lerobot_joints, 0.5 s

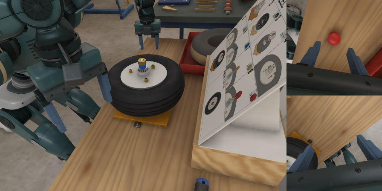R joints 132 52 -115 91 -66 99 -115, 460 -311 255, 1 0 -100, -50 -87 -1, 97. L joints 119 62 -122 115 -81 78 151, 408 285 80, 0 0 -100, 98 22 0, 59. Torso joints 260. Base. Camera 685 -541 529, -29 70 -65, 95 30 -10
{"right_j1.pos": 132.1, "right_j2.pos": 52.5, "right_j3.pos": -114.9, "right_j4.pos": 90.7, "right_j5.pos": -65.6, "right_j6.pos": 99.1, "right_j7.pos": -115.4, "right_grip.pos": 88, "left_j1.pos": 118.7, "left_j2.pos": 61.5, "left_j3.pos": -122.4, "left_j4.pos": 114.8, "left_j5.pos": -80.6, "left_j6.pos": 78.4, "left_j7.pos": 151.2, "left_grip.pos": 54, "t1.pos": 260.5, "forward.pos": 0.0, "left.pos": 0.0, "turn_left.pos": 0.0}

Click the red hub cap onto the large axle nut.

{"right_j1.pos": 132.1, "right_j2.pos": 52.5, "right_j3.pos": -114.9, "right_j4.pos": 90.7, "right_j5.pos": -65.6, "right_j6.pos": 99.1, "right_j7.pos": -115.4, "right_grip.pos": 88, "left_j1.pos": 116.0, "left_j2.pos": 61.2, "left_j3.pos": -123.6, "left_j4.pos": 114.9, "left_j5.pos": -83.1, "left_j6.pos": 75.5, "left_j7.pos": 166.3, "left_grip.pos": 54, "t1.pos": 260.5, "forward.pos": 0.1, "left.pos": 0.0, "turn_left.pos": 0.0}
